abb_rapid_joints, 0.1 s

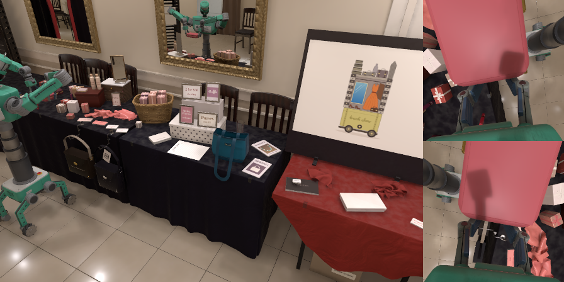R joints 125 35 66 119 -62 -59 164, 401 -104 267, 0 27 -96, 100 0 0, 45. L joints 130 32 60 119 123 55 -19, 402 102 267, 0 -27 -96, -100 0 0, 44. Torso joints 291. Base. Camera -1163 -2482 1345, 76 40 -52, 46 -89 -1
T_ROB_R: MoveAbsJ [125.0,34.9,66.0,119.5,-61.7,-59.4,163.8], vmax, fine, tool0;
T_ROB_R: g_MoveTo 44.5;
T_ROB_L: MoveAbsJ [130.0,32.1,60.2,118.9,122.7,55.5,-19.5], vmax, fine, tool0;
T_ROB_L: g_MoveTo 44.1;
Set_torso [291.3];
Set_base [0.0,0.0,0.0];

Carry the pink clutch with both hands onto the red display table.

T_ROB_R: MoveAbsJ [125.0,34.7,66.2,119.6,-61.7,-59.1,163.7], vmax, fine, tool0;
T_ROB_R: g_MoveTo 44.3;
T_ROB_L: MoveAbsJ [130.0,32.0,60.5,119.0,122.8,55.1,-19.2], vmax, fine, tool0;
T_ROB_L: g_MoveTo 43.8;
Set_base [-2.1,-8.6,0.0];
